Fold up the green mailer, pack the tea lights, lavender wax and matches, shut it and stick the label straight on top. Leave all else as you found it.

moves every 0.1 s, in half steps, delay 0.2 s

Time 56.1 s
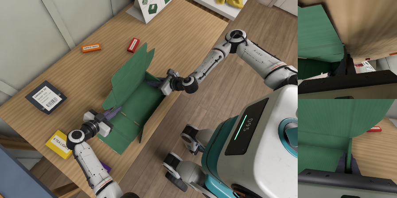C566 R515684358438566542557502582013e609621381 L475682316549553569418500558003e493635216

hold
hold
R501524506505502503500
hold
hold
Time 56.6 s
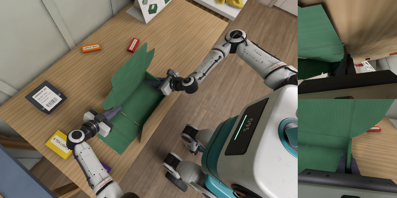C566 R515684358438566543558501582013e609621381 L475682316549553569418500558003e493635216

R501524506505502503511 L502502502498502502522
hold
hold
hold
L496502501
hold
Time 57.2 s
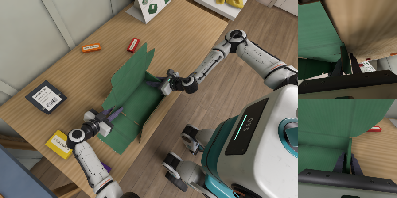C566 R514684358438566542557501582024e609621381 L476682317549554569419500558025e493635216

R500514508 L495494495
R498500512507500504500 L488480487500498498500
R500490512501500494500 L480460476502498498500
R509482506490500480500 L477440465505498497500
R522484494477500463500 L472434458506500499500
